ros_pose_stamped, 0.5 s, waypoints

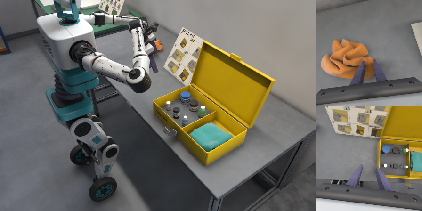R 368 -295 249, 31 -3 -95, -8 -100 0, 49. L 703 202 22, 35 -2 -94, -7 -100 0, 30. Base. Camera -256 -1285 994, 42 63 -65, 83 -56 -1
right_pose: {position: {x: 0.3680, y: -0.2945, z: 0.2491}, orientation: {x: 0.987, y: -0.039, z: 0.157, w: 0.008}}
right_gripper: {position: 0.0492}
left_pose: {position: {x: 0.7035, y: 0.2020, z: 0.0216}, orientation: {x: 0.984, y: -0.034, z: 0.176, w: 0.005}}
left_gripper: {position: 0.0298}
base: {forward: 0.0000, left: 0.0000, turn_left: 0.000}

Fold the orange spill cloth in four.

right_pose: {position: {x: 0.3687, y: -0.2946, z: 0.2486}, orientation: {x: 0.987, y: -0.042, z: 0.157, w: 0.006}}
left_pose: {position: {x: 0.7028, y: 0.2014, z: 0.0197}, orientation: {x: 0.984, y: -0.034, z: 0.175, w: 0.005}}
left_gripper: {position: 0.0248}
base: {forward: 0.0001, left: 0.0001, turn_left: 0.000}
